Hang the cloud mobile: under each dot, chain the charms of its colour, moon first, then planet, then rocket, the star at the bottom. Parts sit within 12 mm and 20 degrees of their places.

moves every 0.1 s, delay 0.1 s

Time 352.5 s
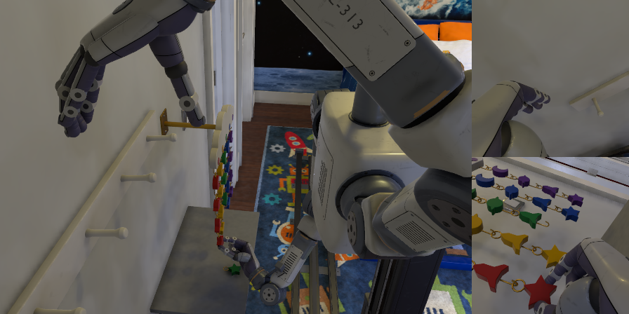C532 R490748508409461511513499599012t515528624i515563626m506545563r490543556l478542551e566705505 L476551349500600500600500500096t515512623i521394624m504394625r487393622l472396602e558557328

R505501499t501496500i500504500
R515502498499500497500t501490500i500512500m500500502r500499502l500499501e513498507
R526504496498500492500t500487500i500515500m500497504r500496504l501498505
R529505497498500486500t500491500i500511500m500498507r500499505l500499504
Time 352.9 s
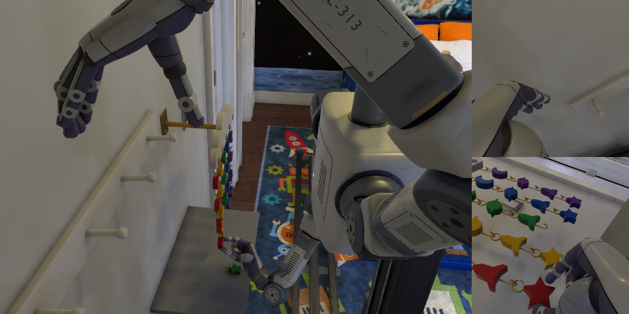C532 R492748507408462511513499599019t515523625i515568626m506545563r490543556l478541551e568705505 L476551349500600500600500500096t515512623i521394624m504394625r487393622l472396602e558557328

R525507497497500482500t500496500m500499507r500499503l501498504
R515508499497500480500m500500506r500501504l501499504
R509509499497500478500m500501505l501499504
R505508500497501478500r500501503
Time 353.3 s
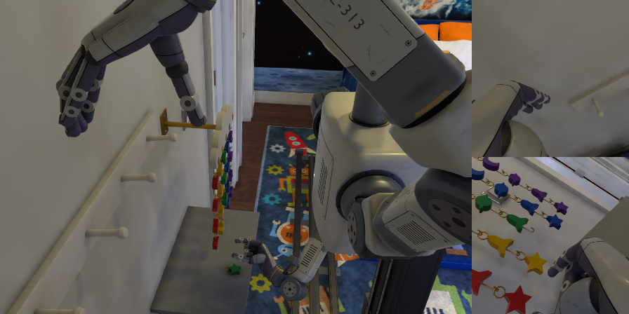C532 R501752506402486513513500599032t515514625i515579626m506543572r490541562l479539557e581702511 L477550349500600500600500500096t515512623i521394624m504394625r487393622l472396602e558557328

R504508500497501478500r500500502e519492513
R504508500496501479500l500500501e516492512
R504508500496500479500r500499501e514492511
R505508500496500479500r500499501e514492508
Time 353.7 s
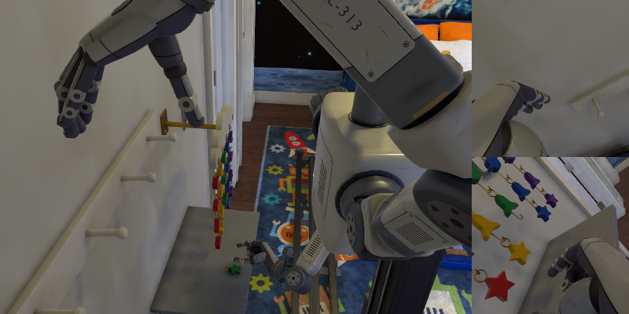C532 R503756506402512514514500599032t515514625i515579626m506544574r490541565l479539559e589699516 L476551349500600500600500500096t515512623i521394624m504394625r487393622l472396602e558557328

R504508501497500478500
R503509500497500478500r500499501
R502508500497501479500
R503509500497501479500
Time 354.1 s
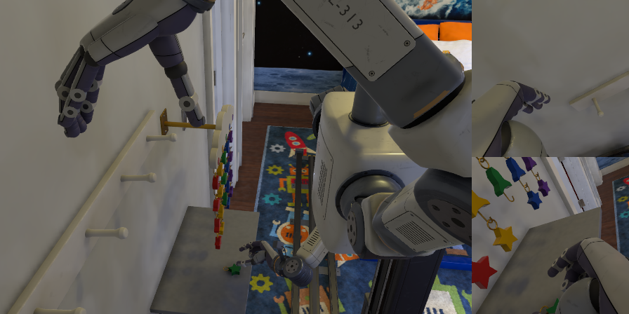C532 R505761507411544513514501599032t515514625i515579626m506544574r490540566l479539559e593697519 L476551349500600500600500500096t515512623i521394624m504394625r487393622l472396602e558557328

R503509501497501478500
R503509501496500478500e500500503
R502509501496500478500e497501502
R502509500496500478500e494502500
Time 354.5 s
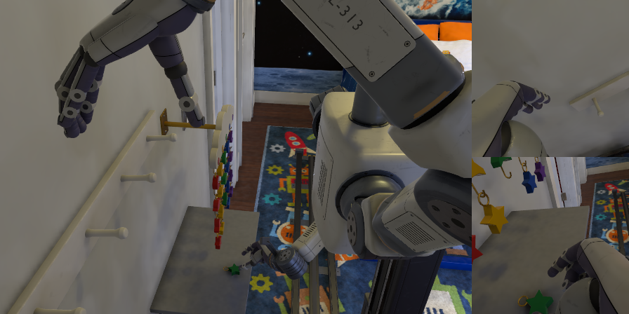C532 R507765507427568511515501599032t515514625i515579626m506544574r490540566l479539559e595696519 L476551349500600500600500500096t515512623i521394624m504394625r487393622l472396602e558557328

R502509500497501479500e493503497
R501508500498501483500
R501506500498500487500
R501503500499500492500
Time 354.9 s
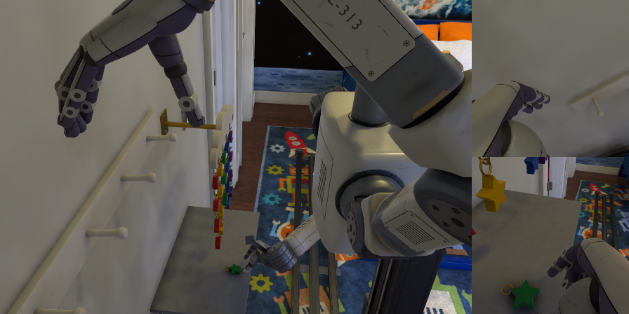C532 R508769507447584509516500599032t515514625i515579626m506544574r490540566l479539559e593697518 L476551349500600500600500500096t515512623i521394624m504394625r487393622l472396602e558557328

hold
hold
hold
R490505502t500505500i500494500
R482510503
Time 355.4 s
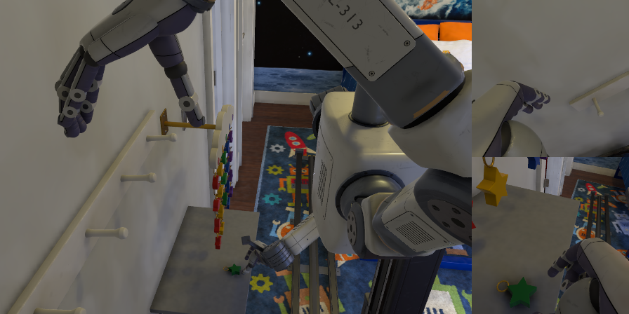C532 R508770507451587508516500599032t515514625i515579626m506544574r490540566l479539559e592697518 L476551349500600500600500500096t515512623i521394624m504394625r487393622l472396602e558557328

R480515504t500505500i500494500
R487516503t500505500i500493500
R493512502t500505500i500493500
R496507500t500505500i500493500
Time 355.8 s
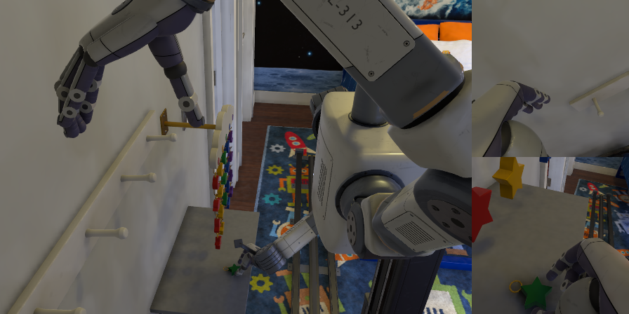C532 R502775508451587508516500599023t515520625i515572626m506544574r490540566l479539559e586700516 L476551349500600500600500500096t515512623i521394624m504394625r487393622l472396602e558557328

R499503500t499505500i500493500
Rt499505500i500493500
Rt500505500i501493500
Rt500502499i500496499
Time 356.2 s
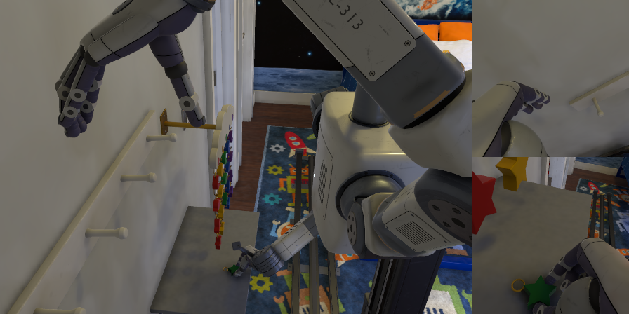C532 R501777508451587508516500599013t515525625i515563626m506544574r490540566l479539559e585700515 L476551349500600500600500500096t515512623i521394624m504394625r487393622l472396602e558557328

Rt501506498i501493497m500500499r500500499l500500499
Rt501511497i501489496m500500497r500500497l501500498
Rt501514497i502488496l501500497
R502495500500500501500m500500497r500500497
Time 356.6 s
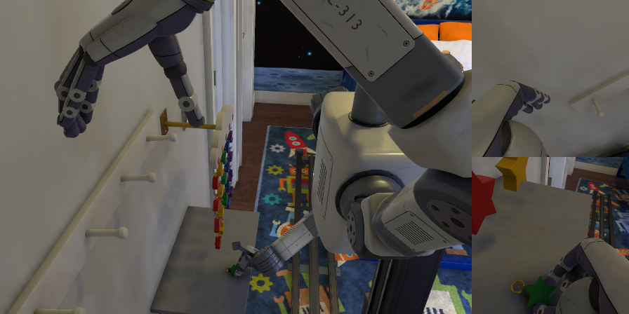C532 R501777508451587508516500599012t515526624i515561625m507544573r490540565l479539559e585700515 L476551349500600500600500500096t515512623i521394624m504394625r487393622l472396602e558557328

R504485500m500500497r500500497l501501497
R507477504501500506500t501512497m500500497r500500497
R508473512502500513500
R508476519503500519500m500500497r500500497l500500498e521486522
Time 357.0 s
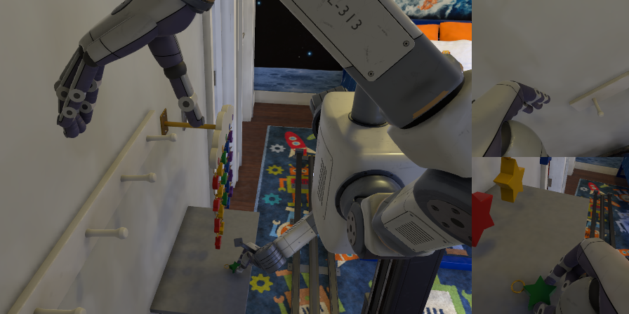C532 R502772508448585508516500599011t515526624i516561625m507544569r490540561l479539555e588699517 L476551349500600500600500500096t515512623i521394624m504394625r487393622l472396602e558557328

R506479522503500521500e517486523
R505483522503499521500
R504485522504499521500m500500497r500501498l500501498
R504485522504500521500
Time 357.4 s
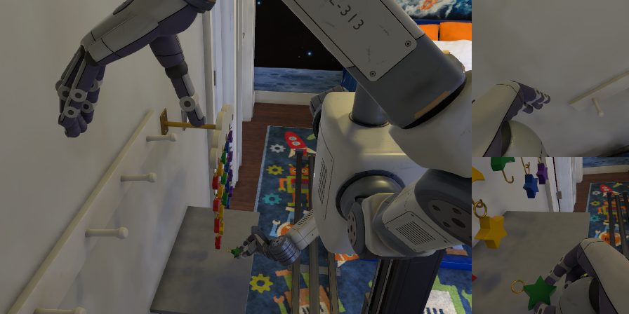C532 R504763516428569511516501599011t515527624i516561625m507544567r490540559l479540553e595694525 L476550349500600500600500500096t515512623i521394624m504394625r487393622l472396602e558557328

R504485522504500522500
R504485522503500522500m500501498r499501499l500501499
R504486522503499521500
R504485523503499521500
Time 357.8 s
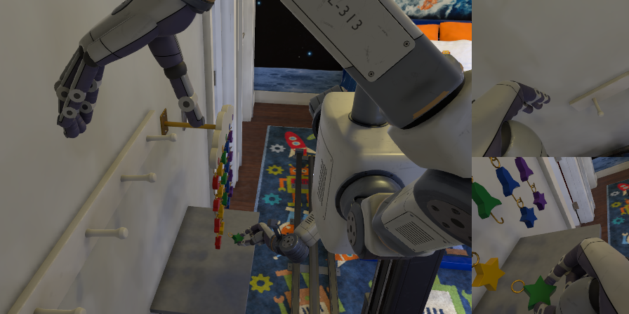C532 R505756524412546513515501599011t515527624i516561625m507544564r490541557l479541551e599690530 L476551349500600500600500500096t515512623i521394624m504394625r487393622l472396602e558557328

R503485522504500521500t502512497r500502499e497496511
R503485522504500521500
R502485522504500521500
R502487520503500519500
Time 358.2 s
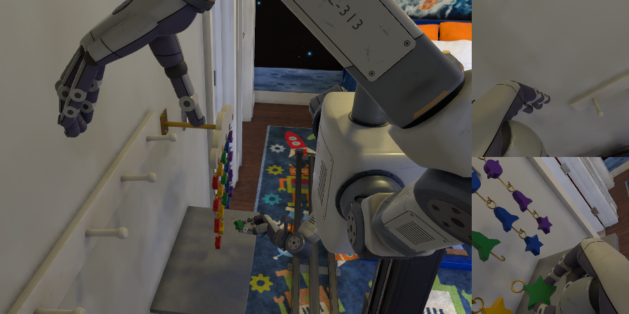C532 R506749533403519514514500599012t515527624i516561625m507545563r490543556l478541551e598688534 L476551349500600500600500500096t515512623i521394624m504394625r487393622l472396602e558557328

R502490516502500516500
R502493510501500510500
R501497505501500505500
hold
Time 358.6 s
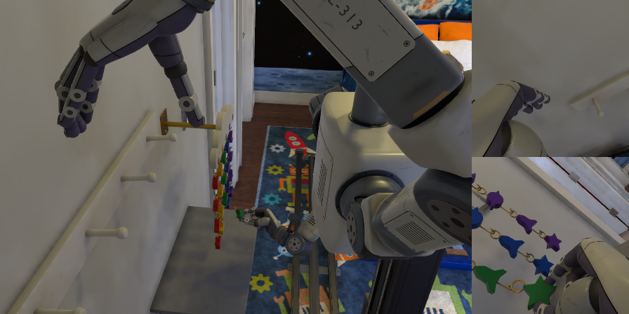C532 R507744540401497513513500599012t515527624i516561625m507545563r490543556l478541551e596689535 L476551349500600500600500500096t515512623i521394624m504394625r487393622l472396602e558557328

R500500500500500500500
hold
R500500500
R498500501
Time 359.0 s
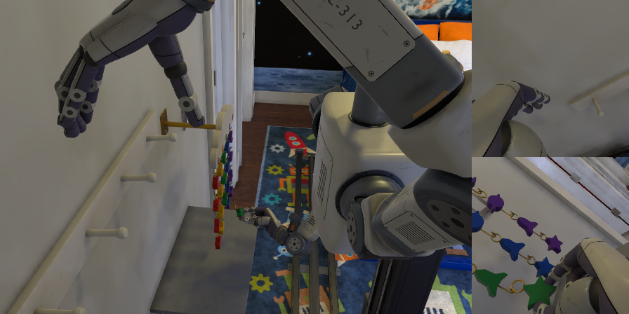C532 R507744540401496513513500599012t515527624i516561625m507545563r490543556l478541551e596689535 L476551349500600500600500500096t515512623i521394624m504394625r487393622l472396602e558557328

R491500503500499501500
R484499506501498501500
R481499506
R483500504500499500500
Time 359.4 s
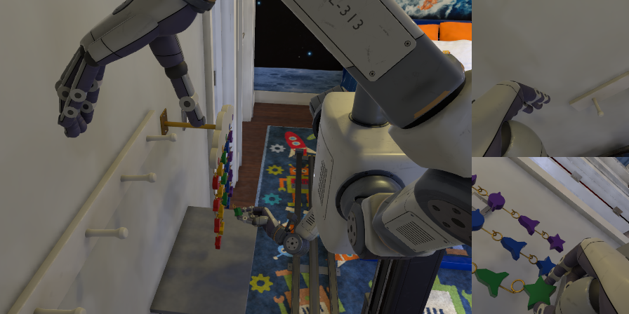C532 R505744541401496513513500599012t515527624i516561625m507545563r490543556l478541551e594689536 L476551349500600500600500500096t515512623i521394624m504394625r487393622l472396602e558557328

R488501501
R491502501500500501500
R494506501501500506500
R493509501502500512500
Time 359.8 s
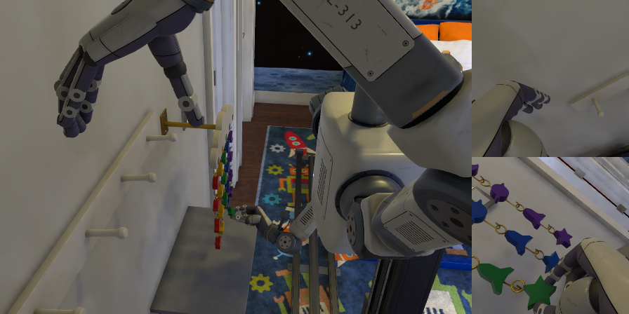C532 R498744542401495511511500599012t515527624i516561625m507545563r490543556l478541551e591691536 L476551349500600500600500500096t515512623i521394624m504394625r487393622l472396602e558557328

R492511501502500516500
R491511501502500517500
R492510501502500517500
R493507501502500516500
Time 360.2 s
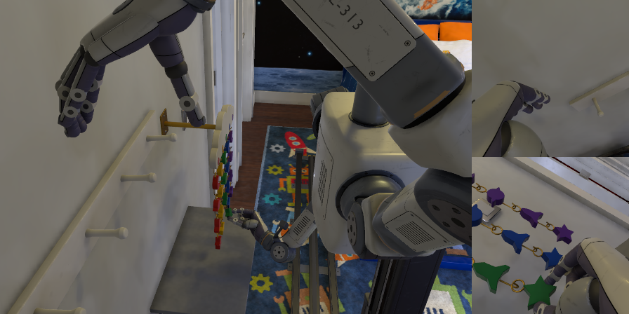C532 R496747542404476511511500599012t515527624i516561625m507545563r490543556l478541551e582697529 L476551349500600500600500500096t515512623i521394624m504394625r487393622l472396602e558557328

R495504500502500511500
hold
hold
hold
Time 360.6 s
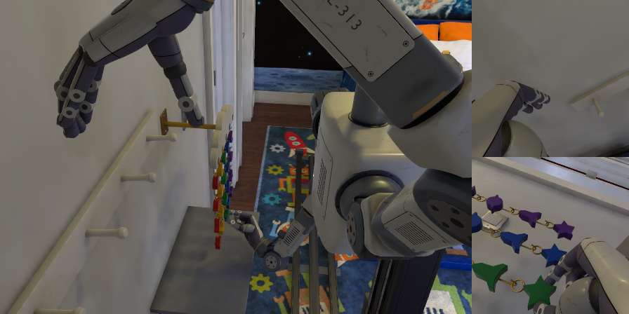C532 R494748542408461510511499599012t515527624i516561625m507545563r490543556l478541551e572701522 L476551349500600500600500500096t515512623i521394624m504394625r487393622l472396602e558557328

R501500501t500509498i501491498
R502500500t500503499i500497499
R503500500t500499500i500501500
R505500499t500497500i500503500
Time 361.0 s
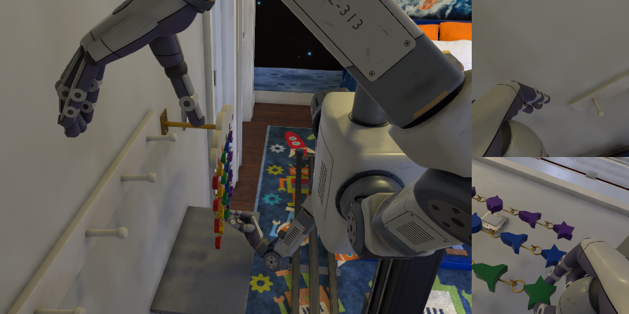C532 R494748543408461510511499599012t515527624i515562626m507545563r490543556l478541551e573701523 L476551349500600500600500500096t515512623i521394624m504394625r487393622l472396602e558557328

R514501498499500497500t500495500i500505500
R524502494499500494500t500483500i500519499m500498503r500498504l500500503e522493508
R531502483498500489500i500521500m500499503r500499504l500499503
R530501471498501485500t500489500i500516500m499499508r500498507l501498506
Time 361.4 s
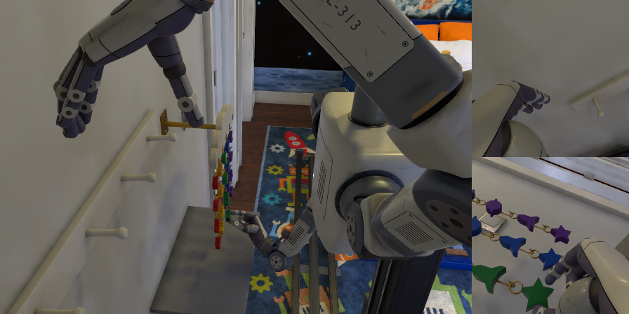C532 R499749542407465511512499599022t515520625i515569626m507545563r490542557l478541551e577700524 L476551349500600500600500500096t515512623i521394624m504394625r487393622l472396602e558557328

R525500462497501482500i500506500m499499507l500499504
R519499458497501482500m500500506r500500504l500500503
R516499456497500482500m500500504r500500502l500500502
R514499457498500482500r500500502e523493491
